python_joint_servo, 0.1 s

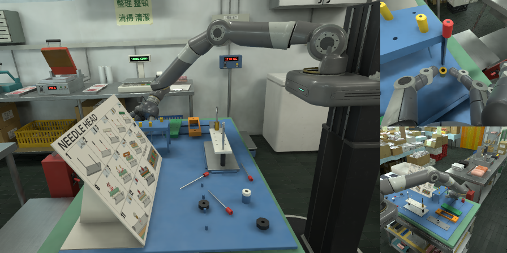R joints 25 78 1 56 -100 -71 166, 799 -107 44, 38 67 -64, 87 -49 0, 25, tips 0 -25 176, 30 124 157, 0 23 178, -30 122 159. Torso joints 883. Base. Camera 541 902 458, 1 -94 -35, -100 0 -3
arm.servo_j([0.438, 1.354, 0.015, 0.976, -1.747, -1.241, 2.893])
arm.gripper.move(0.025)
arm.move_thumb(0.000, -0.025, 0.176)
arm.move_index(0.030, 0.124, 0.157)
arm.move_middle(0.000, 0.023, 0.178)
arm.move_ring(-0.030, 0.122, 0.159)
torso.move(0.883)
base.move(0.000, 0.000, 0.000)

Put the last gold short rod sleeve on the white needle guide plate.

arm.gripper.move(0.016)
arm.move_thumb(0.000, -0.020, 0.176)
arm.move_middle(0.000, 0.019, 0.178)
arm.move_ring(-0.030, 0.125, 0.156)
